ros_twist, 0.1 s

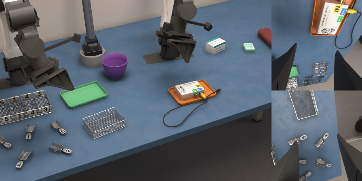R 412 -154 1014, 24 31 -92, 93 18 31, 74. L 270 275 946, 26 -26 -93, 97 8 25, 73. Camera 1533 -267 1792, -78 23 -59, 28 96 -1

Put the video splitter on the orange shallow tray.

right_twist: {linear: {x: 0.000, y: -0.001, z: 0.000}, angular: {x: 0.00, y: 0.00, z: 0.00}}
right_gripper: {position: 0.074}
left_twist: {linear: {x: -0.007, y: 0.001, z: -0.003}, angular: {x: 0.01, y: 0.03, z: 0.00}}
left_gripper: {position: 0.073}
